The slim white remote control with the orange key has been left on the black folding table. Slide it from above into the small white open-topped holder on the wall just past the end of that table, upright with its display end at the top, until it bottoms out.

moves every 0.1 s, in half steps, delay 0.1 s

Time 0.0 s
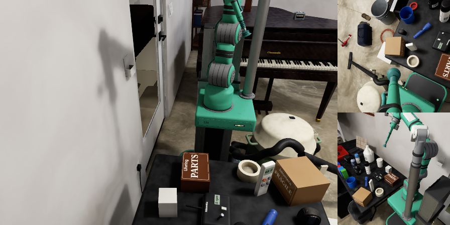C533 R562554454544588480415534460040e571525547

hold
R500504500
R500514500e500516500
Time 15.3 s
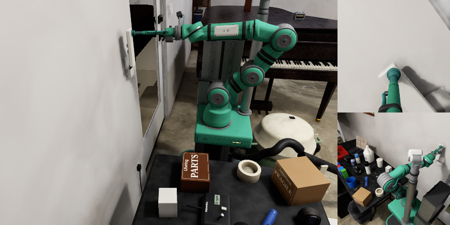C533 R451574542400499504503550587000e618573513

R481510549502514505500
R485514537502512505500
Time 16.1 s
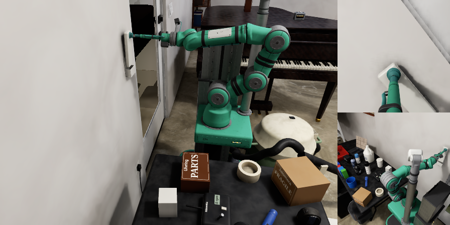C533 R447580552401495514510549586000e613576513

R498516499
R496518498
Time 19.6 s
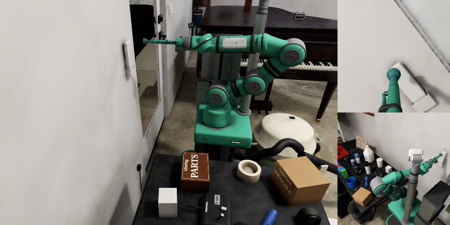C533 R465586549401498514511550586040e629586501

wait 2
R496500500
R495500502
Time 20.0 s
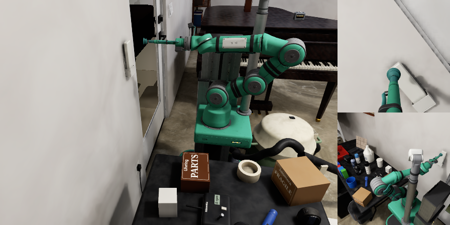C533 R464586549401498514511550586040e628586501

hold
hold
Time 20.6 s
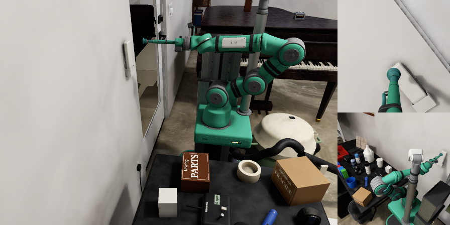C533 R464586549401498514511550586040e628586501

hold
hold
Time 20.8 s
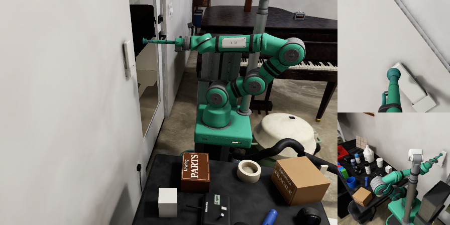C533 R464586549401498514511550586040e628586501

hold
hold
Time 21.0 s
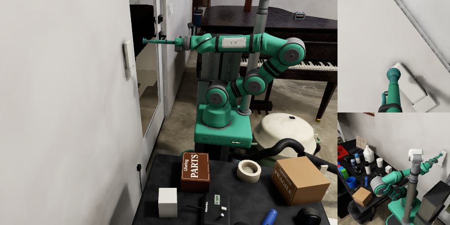C533 R464586549401498514511550586040e628586501

done
